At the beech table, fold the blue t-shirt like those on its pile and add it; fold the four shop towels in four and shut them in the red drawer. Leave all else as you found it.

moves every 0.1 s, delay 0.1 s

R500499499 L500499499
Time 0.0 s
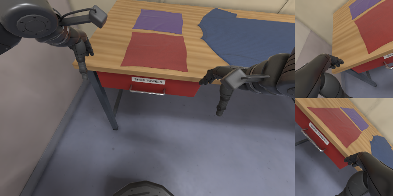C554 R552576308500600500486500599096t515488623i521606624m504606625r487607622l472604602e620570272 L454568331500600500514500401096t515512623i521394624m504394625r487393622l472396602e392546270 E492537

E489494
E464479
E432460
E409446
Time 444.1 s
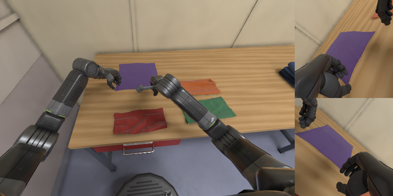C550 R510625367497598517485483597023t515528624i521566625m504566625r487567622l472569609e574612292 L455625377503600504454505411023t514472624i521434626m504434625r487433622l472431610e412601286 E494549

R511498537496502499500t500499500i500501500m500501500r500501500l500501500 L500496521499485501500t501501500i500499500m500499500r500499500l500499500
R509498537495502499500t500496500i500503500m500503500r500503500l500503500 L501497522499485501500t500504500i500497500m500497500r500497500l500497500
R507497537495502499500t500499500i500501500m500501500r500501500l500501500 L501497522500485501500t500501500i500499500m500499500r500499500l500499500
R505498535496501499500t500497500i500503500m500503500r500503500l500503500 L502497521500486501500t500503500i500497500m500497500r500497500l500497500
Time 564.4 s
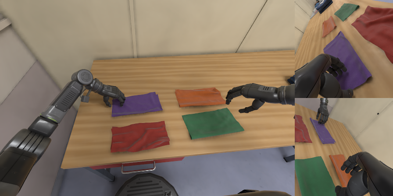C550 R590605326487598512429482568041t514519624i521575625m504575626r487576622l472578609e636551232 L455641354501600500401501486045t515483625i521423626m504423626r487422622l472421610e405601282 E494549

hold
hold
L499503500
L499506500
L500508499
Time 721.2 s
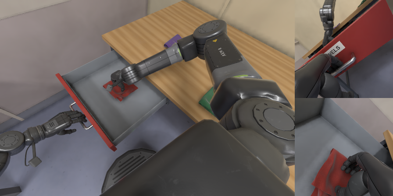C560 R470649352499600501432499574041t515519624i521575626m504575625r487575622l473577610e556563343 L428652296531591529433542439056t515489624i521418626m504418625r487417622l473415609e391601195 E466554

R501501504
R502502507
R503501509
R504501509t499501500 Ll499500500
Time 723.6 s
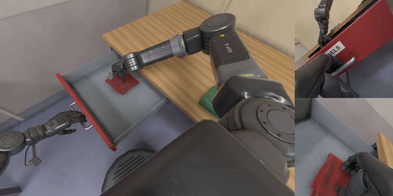C560 R471641361499600501432499574040t514519624i521575626m504575625r487575622l473577610e559558343 L428652296531591529433542439056t515489624i521418626m504418625r487417622l472415609e391601195 E466554

R502460500500499500500
R503456499500498500500l500499500
R504452499
R505453499500498499500t500501500r500499500e512475496
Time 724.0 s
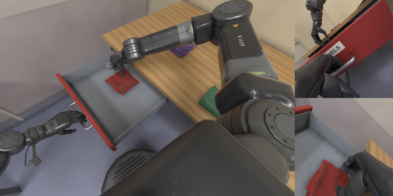C560 R471625361499600501431498572039t515520624i521574626m504574625r488575622l472576610e562549343 L428652296531591529433542439056t515489624i521418626m504418625r487417622l472415609e391601195 E466554

R506458500499498499500e511477496
R508465501499498499500i500499500e513481495
R515472506m500499500
R522474513500499500500m501500500l500499500
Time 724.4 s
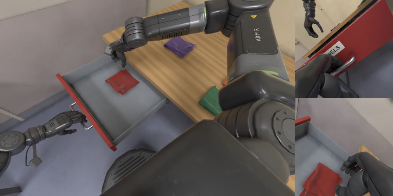C560 R474610362500600500429500570038t515520624i521573626m504574625r488574622l472576610e567541342 L427653296531591529433542439056t515489624i521418626m504418625r487417622l472415609e391601196 E466554

R531479519500499500500m500499500
R538479525500498500500t500501500i500499500r500499500
R542482528
R543486530500499500500
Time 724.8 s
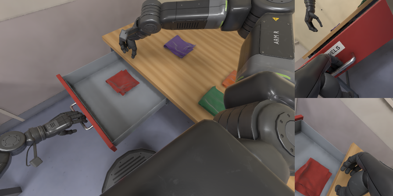C560 R487601371500600500427500569037t515521624i521572626m504573625r488573622l472575610e579539337 L427653297531591529433542439056t515489624i521418626m504418625r487417622l472415609e391601196 E466554

R542491530500499500500
R540495530i500501500e522502488
R538497530500499500500
R537498530
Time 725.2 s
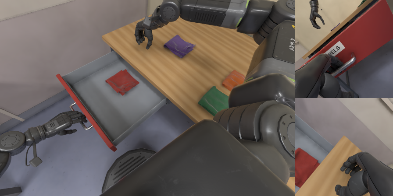C560 R502598381500600500427500568036t515521624i521572626m504573625r488573622l472575610e590541331 L427653296531591529433542439056t515489624i521418626m504418625r487417622l472415609e391601196 E466554

R538499531501499500500
R540501532501499499500
R540501532
R539501532500499500500
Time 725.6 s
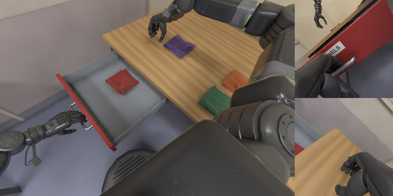C560 R519598396500600500426500567037t515521624i521573626m504573625r488573622l472575610e595543328 L427652296531591529433542439056t515489624i521418626m504418625r487417622l472415609e390601196 E466554

R537502531500499500500
R535502530e495500504
R531502526501499499500
R527502523
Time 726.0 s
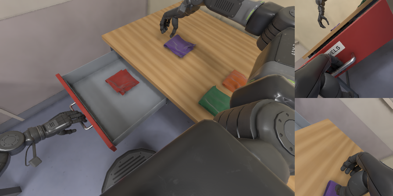C560 R534600409500600500425500566037t515521624i521573626m504573625r488573622l472575610e594544329 L427653296531591529433542439056t515489624i521418626m504418625r487417622l472415609e390601195 E466554

R522504518
R517505514500499500500
R512509510
R509513508
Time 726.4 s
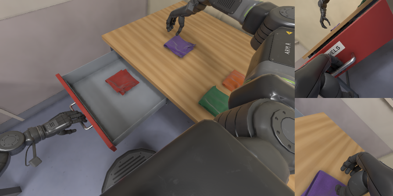C560 R543602416500600500424500565037t515521624i521573626m504573625r488573622l472575610e591545331 L427653296531591529433542439056t515489624i521418626m504418625r487417622l472415609e390601195 E466554

R506515505
R504514503
R502510501
R501505500
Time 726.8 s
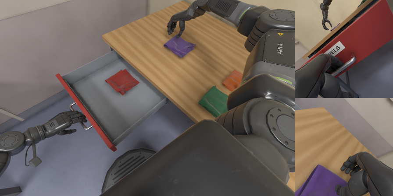C560 R545608419500600500424500565037t515521624i521573626m504573625r488573622l472575610e589548332 L427653296531591529433542439056t515489624i521418626m504418625r487417622l472415609e390601195 E466554

R500501499
R500499499
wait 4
R499497499
hold
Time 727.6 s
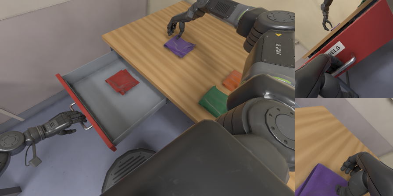C560 R545609419500600500424500565037t515521624i521573626m504573625r488573622l472575610e588548333 L427653296531591529433542439056t515489624i521418626m504418625r487417622l472415609e390601195 E466554

hold
hold
R499505498500501500500
R499512497
R500515497
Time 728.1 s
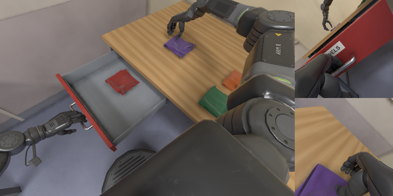C560 R545610419500600500424500565037t515521624i521573626m504573625r488573622l472575610e588549333 L427653296531591529433542439056t515489624i521418626m504418625r487417622l472415609e390601195 E466554

R500514498
R500509499
R500505499
hold
